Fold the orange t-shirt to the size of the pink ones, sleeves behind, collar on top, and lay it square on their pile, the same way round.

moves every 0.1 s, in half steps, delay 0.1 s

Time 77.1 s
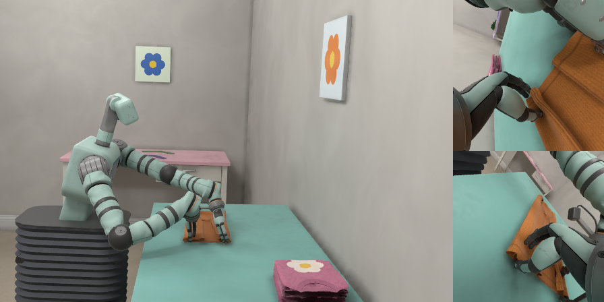C509 R471663745504600509506491599037t512515604i518564606m503564606e413645681 L504662746533594507487497599037t513485605i518436606m504436605e439615819

R499502503 L497500504
R499504503
L499500503
Ri499501499 L499500503
Rt501501500
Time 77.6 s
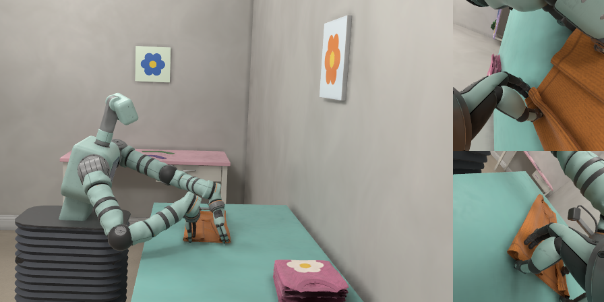C509 R471664745504600509506491599037t512514604i518564606m503564605e413645681 L504663746533594507487497599037t513485605i518436606m504436605e438615818

L499500503
R498502501 L499502503
hold
Ri501500501
R500504500 Lt500500499
Rm500500499
R499504503
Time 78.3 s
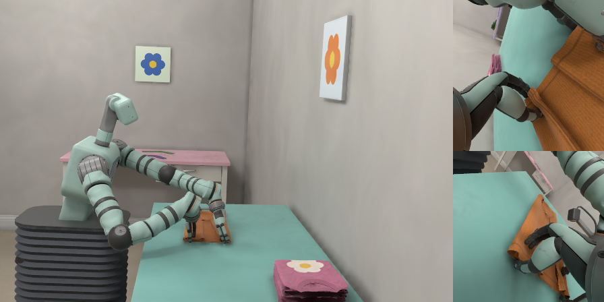C509 R471664745504600508506491599037t512515604i518565606m503564605e413645681 L504663746533594507487497599037t513485604i517436605m504436605e438615818

Ri500499500 Li501500500
Rt501501501
Rm500500501
Rt501504501i500495500m500497501 L497502504t500496501i500505500m500504500
R498504501t500505500i500494500m500496501 Lm500505500
R498502501t500506500i500494500m500495500 Lt500496500
Rt500507500i500493500m500495500 Lt500495500i500506500m500505500
Ri500493500m500494500 Lt500495500m500505500
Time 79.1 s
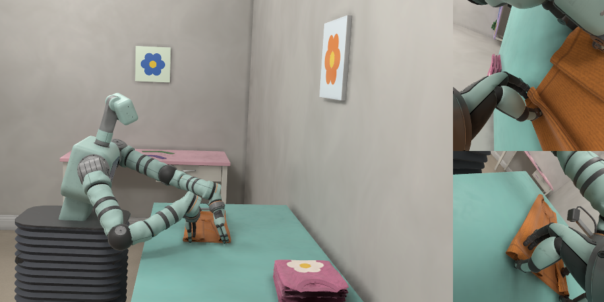C509 R471663745504600508506492599032t512515605i518559606m503561605e413645681 L504663745533594507487498599031t512483605i517438606m504440605e438615818

Rt500507500i500493500m500495500 Li500506500m500505500
Rt501508499i500492499m500494500 Lt500495500i501507500m500505500
Rt501508499i500492499m500494500 Lt500495500i501507499m500505500
Rt501508499i500492499m500494500 Lt500495500i501508499m500505500
R500502500i500493500m500494500 Lt500494500i500508499m500505500
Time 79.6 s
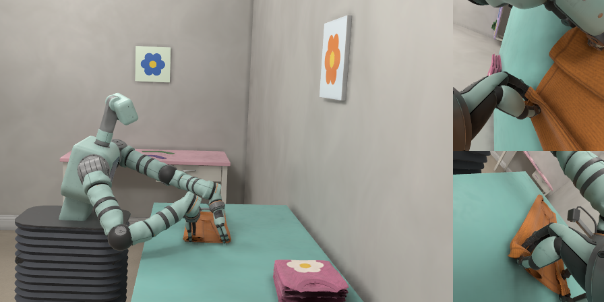C509 R471664745504600509506491599016t513524605i518551606m503553606e413645681 L504663745533594507487498599020t512477605i518442606m504448605e438615818

R500504500t500505500i499493500m500494500 Lt501494500m500505500
Rt500505500i499497499m500494499 Lt501494500i500506500m500505500
R499504498t500506500m500493500 Lt501493499i500505500m500505500
Rt500507499m500493499 L499504503t501492499i500506500m500505500
Rt500508499i500499499m500498499 L499504503t501492499i500507499m500506499
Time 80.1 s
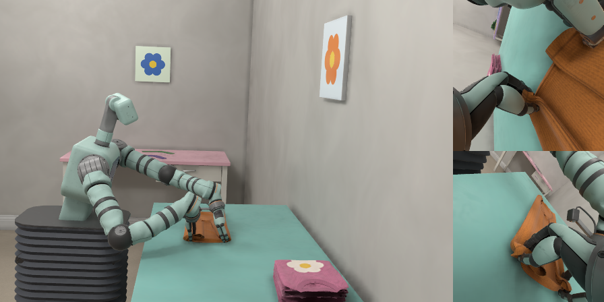C509 R471663745504599509506490599006t512528605i518547606m503546606e413645681 L504663746533594507487497599007t512472605i518449606m504455606e438615818

Rt501508498i500494499m501496498 Li500508499m500506499
Rt503522491i499485494m501492495 L498502505t501498499i500508499m500506499
Rt505533482i498477488m501487493 Li500508498
Rt506537478i497474485m501485492 L498504505i500509498m500502499
Lt502482495i499510496m501505497
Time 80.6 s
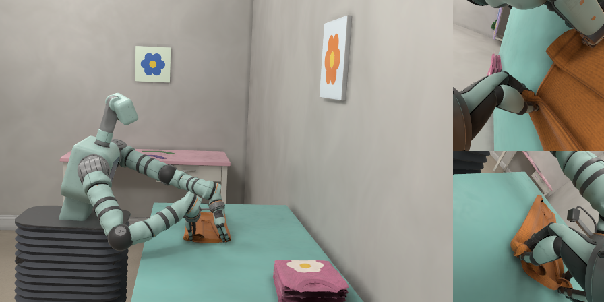C509 R471663745504599509506490599000t512532605i518545606m504545606e413645681 L504663745533594507487497599003t512472606i518455606m503459606e438615818

Lt504469487i498518491m501509494
Lt507458477i497524486m501514491
Ri497476486
Lm500515491
hold
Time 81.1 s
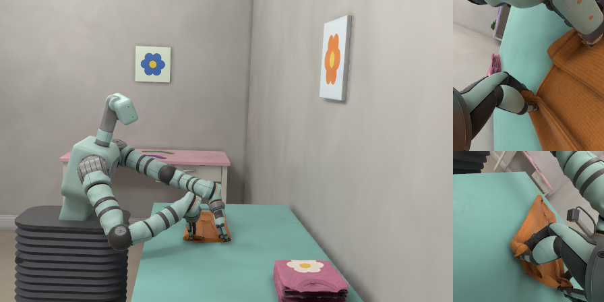C509 R471663745504599509506491599000t511532605i518544605m503545606e413645681 L504663746533594507487497599001t512471605i518457606m504458606e438615818

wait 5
R498492501 L497492504
R498480501 L498480505
R497468504 L498466505t506462480i498523487m501514492e510480511
R497458508 L496458509t504469486i498519491m501512494e512476514
R496454511 L495454512t503476491i499514494m501509495e510480515
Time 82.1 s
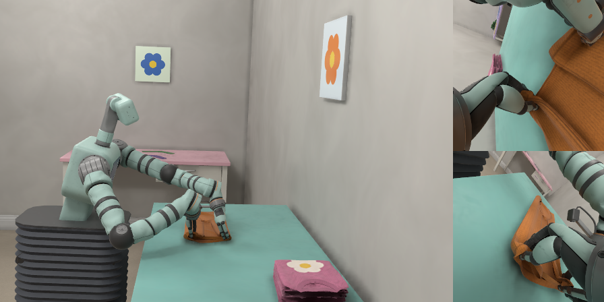C509 R471660745504600509506491599000t511532605i518544605m503545606e414643680 L505660746533594507487497599001t512470605i518456606m503458607e440613820

R496456513 L494454514t503477491i499513494
R497458515 L495458516i500514494
R498460514 L497462515
R497468515 L497466515
R496476513 L494474514i495512495
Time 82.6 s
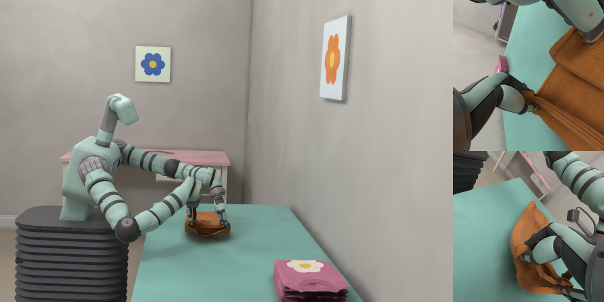C509 R471649748504600509506491599000t511532605i518544605m503545606e420636679 L505649749534594507487497599001t513471606i521457606m507457607e443608826

R497484508 L496484509
hold
Li501514494
hold
hold
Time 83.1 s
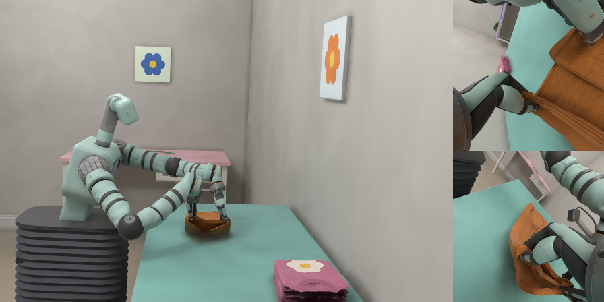C509 R471646750504600509506491599000t511532605i518544605m503545606e422634679 L504646751533594507487497599001t511471605i515457606m506458607e444607828

hold
hold
hold
L496498502
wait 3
R496484506497500499500 L497484508
R496472511 L497472513497502499500
R498468514496500500500 L497468515496502500500
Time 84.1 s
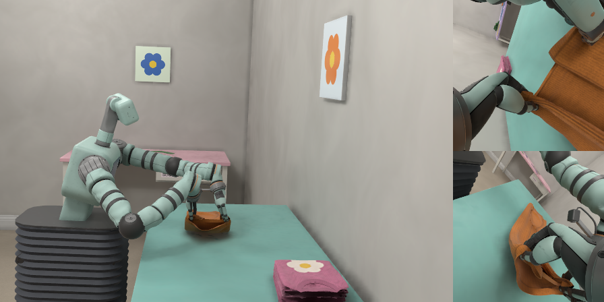C509 R470644751504600508506492600000t511532605i518544605m503545606e422633679 L505644751534594507487497599001t511471605i515457606m506458607e444607828

R497468517495500498500e523482511 L495468516494502501500
R496464518495502498500e524482512 L495464521494502501500
R495464521496502500500 L496462522496502500500
R497462524496500500500 L496462527496502500500
R497462529493500499500 L495462530494502501500
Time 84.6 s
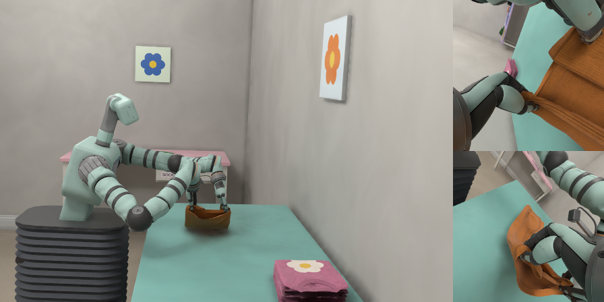C509 R470635755504600503506497600000t511532605i518544605m503545606e429627681 L504635756533594502489502599001t512471605i515456606m506458607e445605835

R497462533493500499500 L495462534492502502500
R495462538495500498500 L495464538492502502500
R494464541495502498500 L496464540494502501500
R495464543493502499500 L496464545494502501500
R495466547494500501500 L496466549494502501500
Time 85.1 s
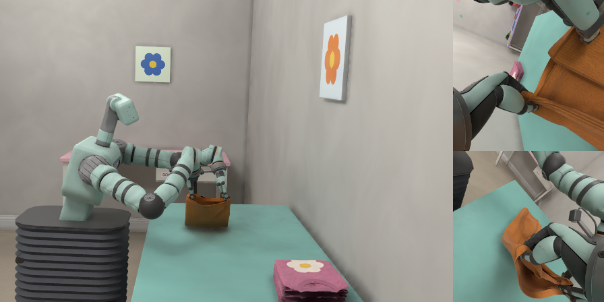C509 R470625765505600496507503600000t511532605i518544605m503545606e438617686 L503625766532594495491508599001t512471605i515456606m506458607e446603846

R495468552496500500500 L495468552494502501500t503475490i502515494m498510495
R495472556495500498500e533480551 L494472555494502501500t503477491i502513494m498509495
R494474559e531482556 L493474557t503475490i502515494m498510495
R493478562497502499500e528480555 L495478561496502502500
R493480562495502498500e527480558 L496482563494502501500
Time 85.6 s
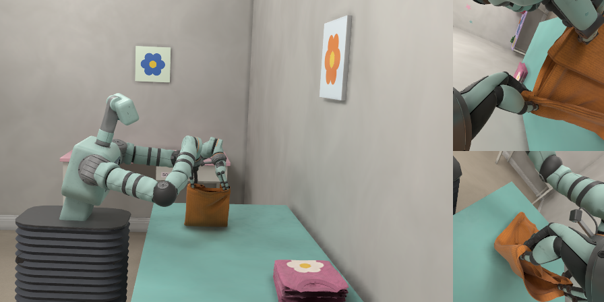C509 R469618780505599491507508599000t511532605i518544605m503545606e447609699 L503618781532594490492513599001t511470605i516456606m502458607e445603859

R494484564495500498500 L494484564494502501500
R495488565496500500500 L495488565496502502500
R493490566497500499500 L495490565496502500500t505471488i501517492m503510494
R493494566496500497500 L493494566494502501500t505472489i502516493
R493498566495500498500 L494498568t504476491i501513494m503509495
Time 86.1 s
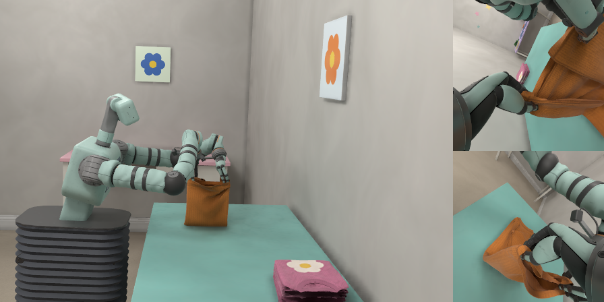C509 R468615798506599486508513599000t511532605i518544605m503545606e454602715 L502615799531594484494519598001t511471605i517456606m502458607e441605873

R493502566496502500500 L496502567496502502500
R493506566497502499500e501502569 L495508565494502501500i500514494
R494510564496500497500e499506568 L494512564494502501500
R493514562496500497500e497504564 L494514564496502502500
R494518559496500497500e493504562 L495518561496502502500
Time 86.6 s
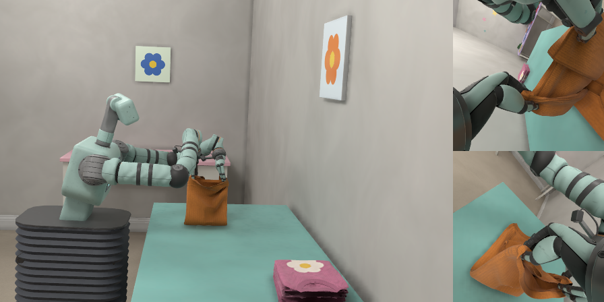C509 R467618816506598481509519598000t511532605i518544605m503545606e455599734 L501618817530593478496524597001t513470606i517456606m507457607e434609885

R495522556496500500500e491506561 L496522558496500500500t502477491
R494526555496502500500e487510558 L496524554496500500500
R495530552496502497500 L495528552495502503500
R495530547496500497500 L496530549494502501500
R495534543497500499500 L496534545496502500500
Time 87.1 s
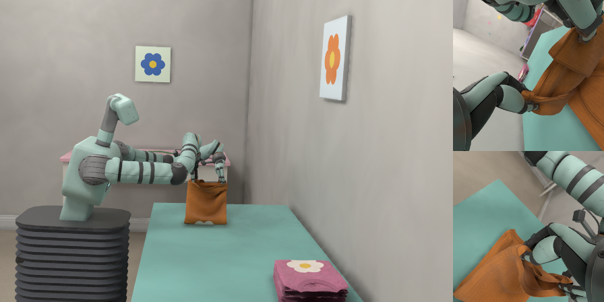C509 R466626832506597476509524597000t511532605i518544605m503545606e452600751 L500625833529592473497529596001t513470606i517456606m507457607e427615893

R496536540497500499500 L496536540496502502500
R496536536495500498500 L496538536496502502500
R496538531 L497538533496502500500
R497538529496500497500 L497538529
R497538524 L497538524498500501500
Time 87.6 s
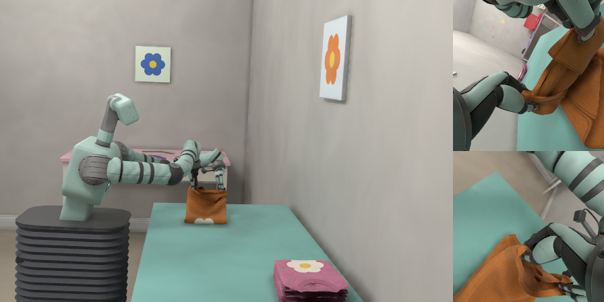C509 R465637843507596471510528595000t511532605i518544605m503545606e447603763 L500636844528591468498534594001t513470606i517456606m507457607e422621897

R496536518497502499500e484506526 L497538520496502502500
R497536515496502500500m501484491e487496522 L498538514496502500500
R498534510497500499500e491494518 L496538511497500499500
R497532508497500499500e490496516 L497536508497500499500
R497528504497500499500e490496516 L497532504498502501500
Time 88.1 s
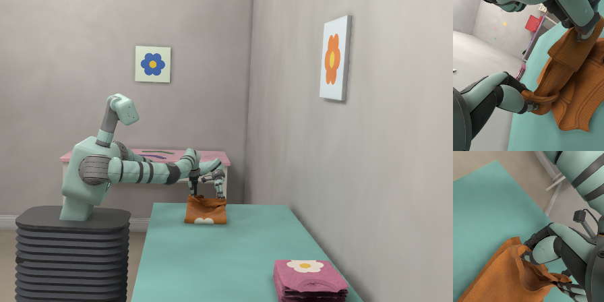C509 R465648848507594467510532594000t512532605i518543605m504545606e443604770 L499648850527590465499537593001t513470606i517456606m507457607e419627896

R498528501497500499500e493498513 L496530502498502501500
R497524499e494500510 L497528499497500499500
R496520497e496504509 L499524498
R496510497499500498500 L499510498498500501500
hold
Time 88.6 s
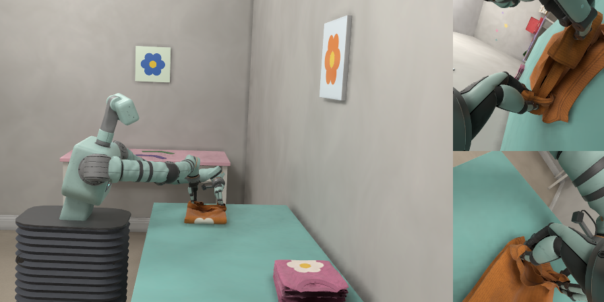C509 R465656849507593465511534593000t512532605i518543605m505545606e442603772 L499657850527589462500539592001t513470606i517456606m507457607e418631894

L496496497
hold
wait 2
R497498495 L498496496
R496498493 L499496494
hold
